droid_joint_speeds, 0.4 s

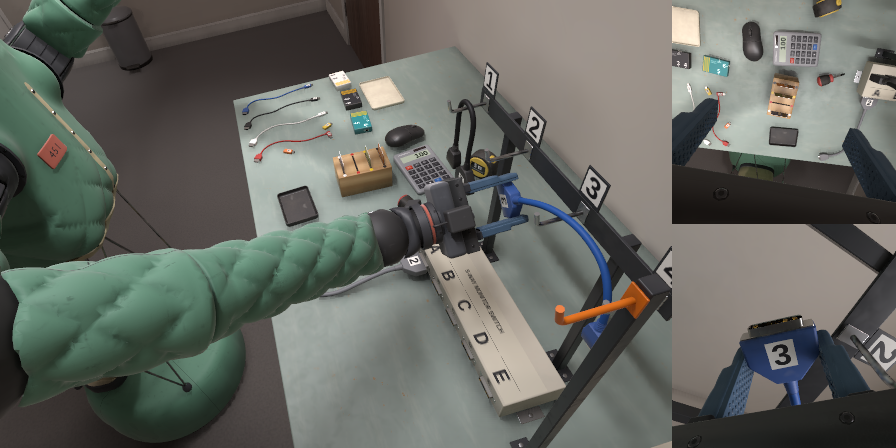R joints -52 129 28 108 -25 -52 8, 934 -402 268, 100 5 6, -8 67 74, 54. L joints 121 16 -105 66 119 -97 48, 898 8 473, 0 0 -100, 0 -100 0, 110. Torso joints 553. Camera 651 -833 775, 2 67 -74, 98 -17 -12

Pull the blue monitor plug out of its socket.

[0.00, 0.00, 0.00, 0.00, 0.02, 0.00, 0.01, 0.62, 0.00, 0.00, 0.00, 0.00, 0.00, 0.00, 0.00, 0.00, 0.000]
